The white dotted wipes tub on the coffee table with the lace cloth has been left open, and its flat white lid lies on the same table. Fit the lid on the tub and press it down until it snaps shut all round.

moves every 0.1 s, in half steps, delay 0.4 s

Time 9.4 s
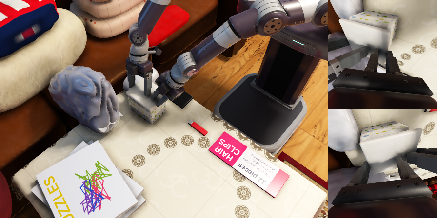C555 R477729433496595469578484440073e523625472 L493729420451587501562536430024e577637427

hold
R511502496 L494498509503500503500
R513508499499498496500 L494504509
R513510499 L494504509503500505500
R511508496499498496500 L494504507
R511508496 L494502507
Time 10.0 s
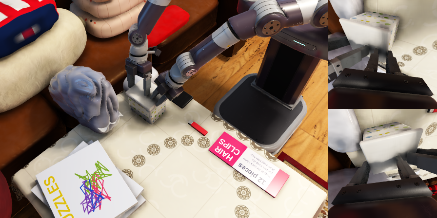C555 R476730433496595470578484440073e523626472 L492730420451587501562536430024e577639428

R511508496 L492504507
R511508496 L492504507
R513510497 L494506507
R513514495 L494510507
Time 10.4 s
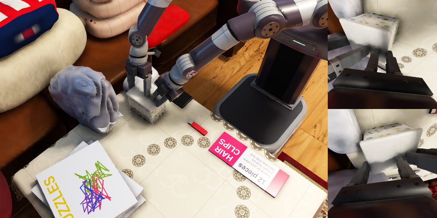C555 R476732434496595470578484440073e522627472 L492732421451587501562537431024e577641428

R513518495 L494512507
L492512507
hold
hold
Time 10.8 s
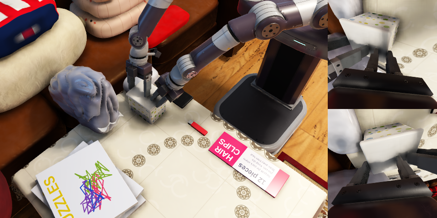C555 R476733434495595470579485440073e522628472 L492733421450587501562537431024e577642428

R506506501 L500504502
R499498506497498497500 L507494497
R494486509496500501500 L512484492
R491470512495500505510 L516468491500500500510
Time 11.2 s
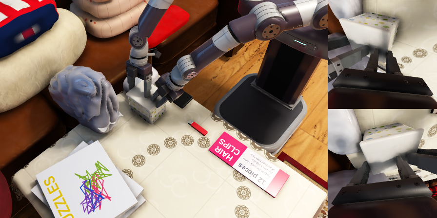C555 R476733434496595470579485440073e522629472 L492733420450586501562537431024e577643427

R496448518492500509500 L522446494500500500507
R497430524489500512507 L533434501500500500531
R502420537487500512500 L545424508
R506420550487500512511 L558422514500500498540
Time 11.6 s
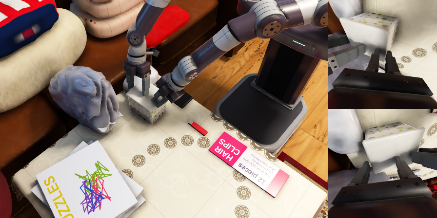C555 R475732435496595468579483441070e522629474 L493731419449586502562538431021e578640427

R509428553489500512500 L562428515500500498530
R509442547492500510500 L554442514
R507466526495500505500 L535468507
hold
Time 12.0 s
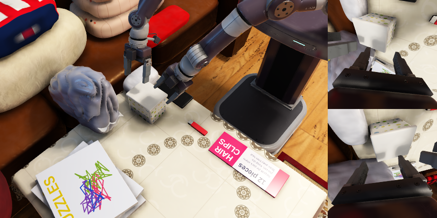C555 R474717441489591460580484442093e525617480 L500717420449586502561538431076e581623427

hold
hold
hold
hold
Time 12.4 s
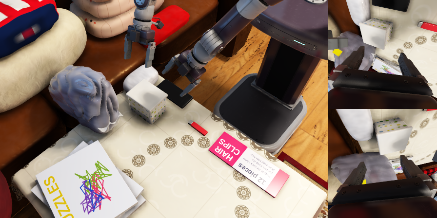C555 R476707449483587455581486443094e532608488 L509707423449586502562538431094e588608429

hold
hold
hold
hold
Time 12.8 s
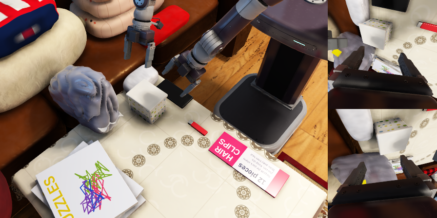C555 R475708449484588455581486443094e532608488 L509707422449586502562538431094e588608428

hold
hold
hold
hold
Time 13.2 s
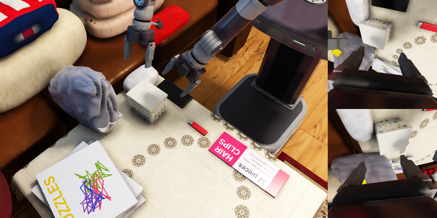C555 R475708449484588455581486443094e532608488 L509707422449586502562538431094e588608428

hold
hold
hold
hold
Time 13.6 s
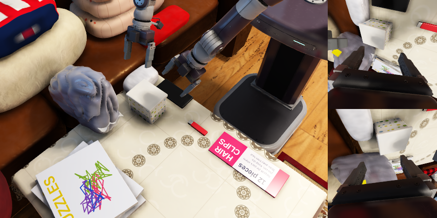C555 R475708449484588455581486443094e532608488 L509707422449586502562538431094e588608428

done
